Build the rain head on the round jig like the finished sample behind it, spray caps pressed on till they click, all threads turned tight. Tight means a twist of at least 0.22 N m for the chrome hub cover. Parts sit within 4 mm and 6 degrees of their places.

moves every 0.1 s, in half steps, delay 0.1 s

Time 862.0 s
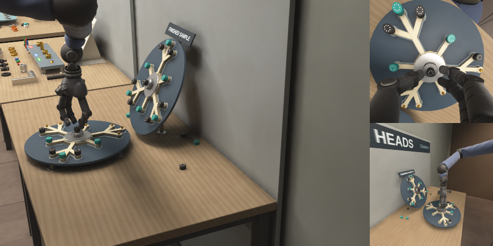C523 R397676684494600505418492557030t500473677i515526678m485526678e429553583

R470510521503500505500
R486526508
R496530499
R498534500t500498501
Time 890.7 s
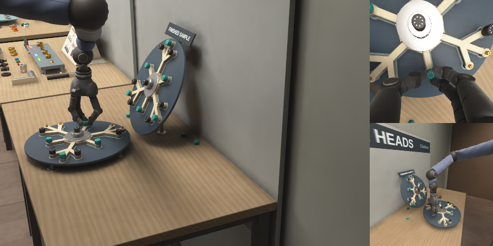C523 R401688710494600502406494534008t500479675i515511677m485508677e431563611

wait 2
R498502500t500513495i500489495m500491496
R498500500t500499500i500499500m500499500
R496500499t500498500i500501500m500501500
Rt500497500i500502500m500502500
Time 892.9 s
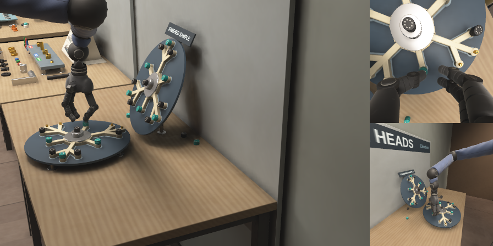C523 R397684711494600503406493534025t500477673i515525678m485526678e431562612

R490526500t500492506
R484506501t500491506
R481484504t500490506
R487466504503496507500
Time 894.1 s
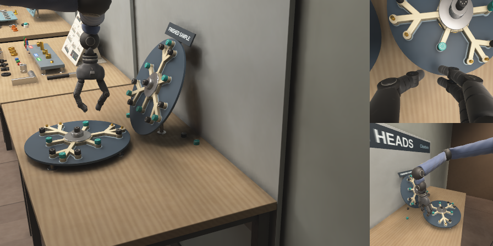C523 R406681733499599485407493463030t500473677i515525678m485526678e426556652

R542514579486420489500e455464640
R541516581483420491500e445464636
R542518579483420491500e438468629
R543514582485418491500
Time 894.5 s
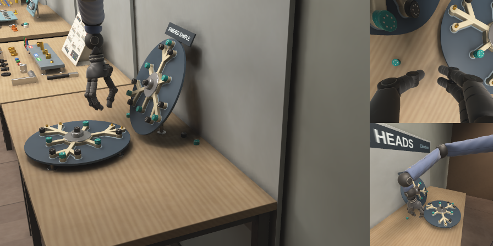C523 R417685752517596477448489415030t500473677i515525678m485526678e416548681

R540518577487420491500
R546518556489440492500
R556512527495466493500e483520523
R554506506499484496500e498520500
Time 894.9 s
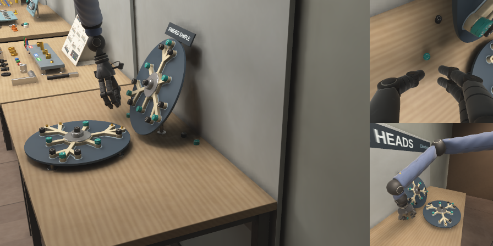C523 R426689764530593479486482403030t500473677i515525678m485526678e408548693

R544502496
R525498497
hold
hold
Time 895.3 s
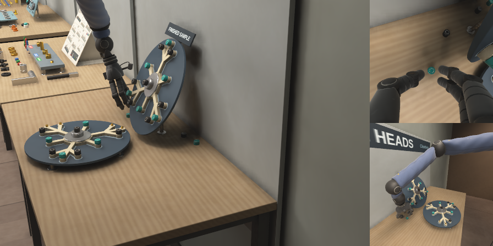C523 R434690764532593480490482402030t500473677i515525678m485526678e409549692

R496496501
hold
R500500498
R505512493
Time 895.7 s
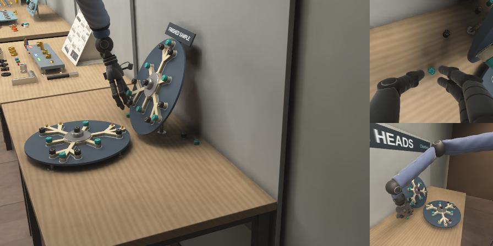C523 R434690764532593480490482402030t500473677i515525678m485526678e409549691

R510524492
R510532492502500498500
R507532493
R505530493
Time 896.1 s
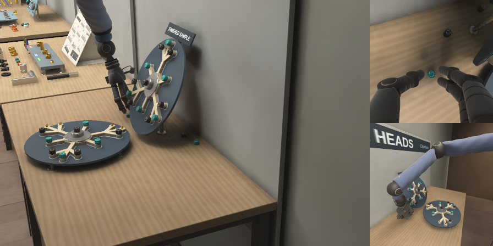C523 R437696762532593480490483402030t500473677i515525678m485526678e409553691

R503520496500500500500
R501510496
hold
hold
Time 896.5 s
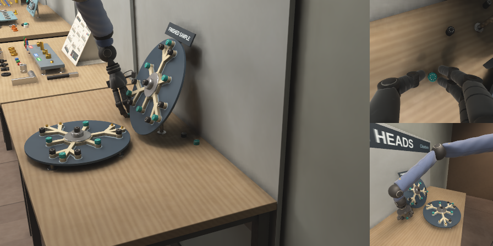C523 R437698762532593481490484402028t500475675i515525678m485526678e409555691

R499506494t500502501i500494499m500495500
R499502494
Rt500502501i500494500m500495500
Rt500503501i500496500m500495500
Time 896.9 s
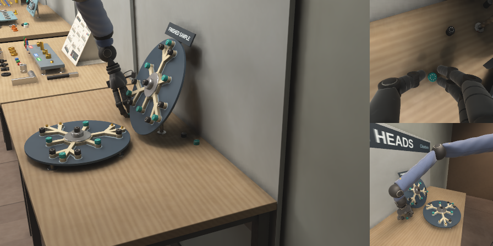C523 R438698762532593482490484402022t500476676i515521678m485522678e409554690

Rt500503501i500497500m500495500
Rt500504501
Rt500503499i500497499m500497499
Rt500514494i500489496m500489495
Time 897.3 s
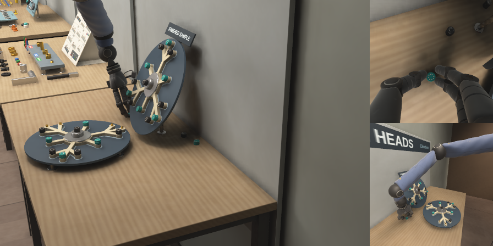C523 R438698762532593482490484402016t500479677i515517678m485518678e409554690

R489498496t500523489i500482493m500481492
R476490499t500521490
R459488502t500518492m500479492
R448492504t500512496i500498500m500478492
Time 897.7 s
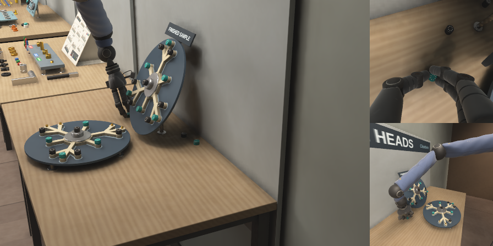C523 R435698762532593481490483402001t500487673i515502672m485521679e409554691

R458500504t500505499i500504502m500483494
R477508502t500497502i500506503m500491497
R490508498t500494503i500509504m500494498
R496508497m500495498
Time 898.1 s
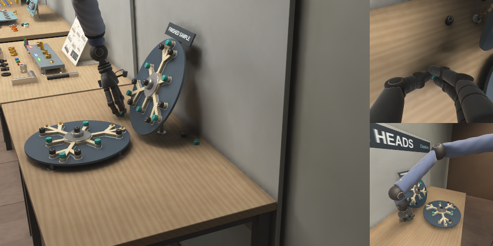C523 R428698763533593481490483402000t500487674i515503673m485516678e408554693

Rt500498501m500496499
hold
R498506498t500493502i500519506m500505501
R500502498t500488501i500528506m500511500
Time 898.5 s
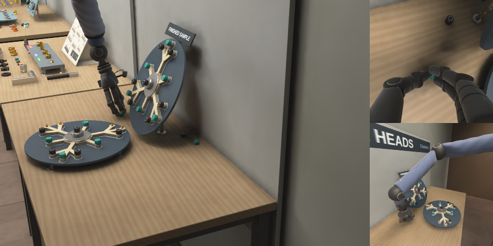C523 R428698763533593480490483402005t500484675i515504673m485517678e407555693

R503500496t500489501i500532506m500512500
R505496497i500530505m500508499
R506494499i500520503
R508490502i500501501m500499500
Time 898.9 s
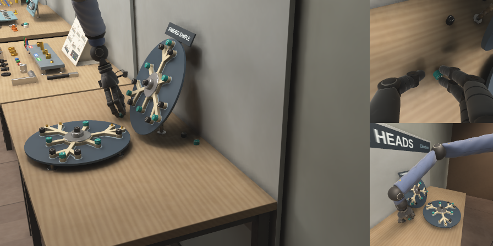C523 R429698764532593480490483402036t500473676i515535679m485529678e408554693

R506490501i500490499m500497500
R504488501i500487498m500496500
R502484500i500491499m500497500
R500468500
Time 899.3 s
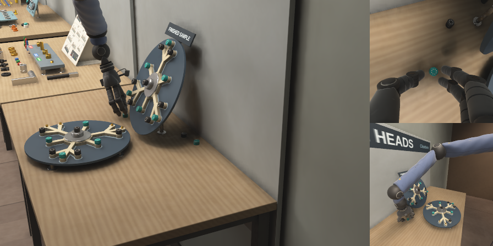C523 R431696764532593480490483402032t500473676i515528678m485527678e408553692

R496450497502504500500
R487430493506522499500
R476422489513542496500e519468477
R468442486519562496500e519486473
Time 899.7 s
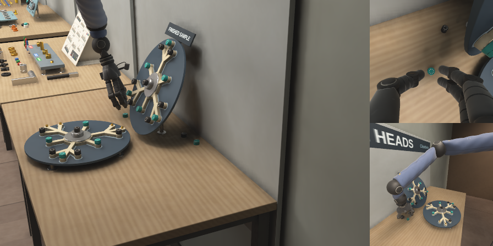C523 R429683763530593481475489404030t500473676i515526678m485526678e412546688

R463472483523574496500e518508471
R463490483523582496500
R463496483525582497500e516520469
R461500480525582497500e516502470
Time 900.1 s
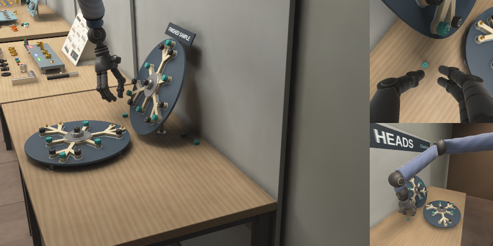C523 R421680759523596483426505433030t500473676i515526678m485526678e416547680

R465496483525582497500e516496472
R470496484523584496500e516492472
R478498488521582498500e514502472
R489496492521582498500e514516468
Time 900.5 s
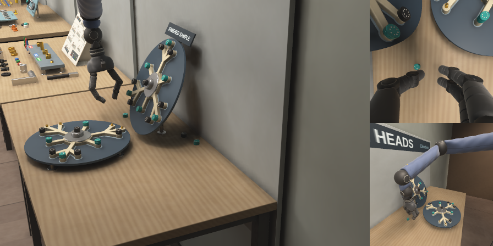C523 R415680756517598487403515481030t500473676i515526678m485526678e420545673

R498494498518584499500e513524466
R507502497516586501500
R515496505516586501500
R523498508514584503500
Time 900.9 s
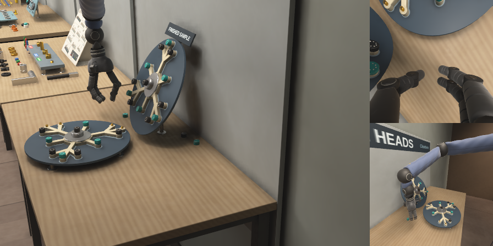C523 R416680756511599492411514543030t500473676i515526678m485526678e423551666

R533496510513584505500e507526477
R537496511513584505500e507524477
R539496512513582505500e507524477
R537502511513580505500
